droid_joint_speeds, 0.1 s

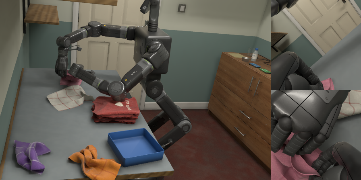R joints 93 19 -101 67 99 -71 -36, 546 -95 51, -5 -45 -89, 12 88 -46, 0, tips 16 42 123, 21 57 126, 4 56 126, -12 50 122, -27 52 109. L joints 50 20 -53 83 106 -62 -66, 446 -64 53, -6 -51 -86, 15 84 -51, 0, tips 15 -40 126, 18 -48 125, 5 -49 127, -12 -47 122, -28 -49 109. Torso joints 275. Base. Camera 586 1742 784, -26 -88 -40, -96 23 13

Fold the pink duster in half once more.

[-0.02, 0.00, -0.01, -0.01, 0.00, 0.01, 0.00, 1.00, 0.000, 0.000, 0.000, 0.000, 0.000, 0.000, 0.000, 0.000, 0.000, 0.000, 0.000, 0.000, 0.000, 0.000, 0.000, 0.42, 0.23, -0.73, -0.01, 0.65, 0.46, -0.24, 1.00, 0.000, 0.000, 0.000, 0.000, 0.000, 0.000, 0.000, 0.000, 0.000, 0.000, 0.000, 0.000, 0.000, 0.000, 0.000, 0.007, 0.000, 0.000, 0.00]
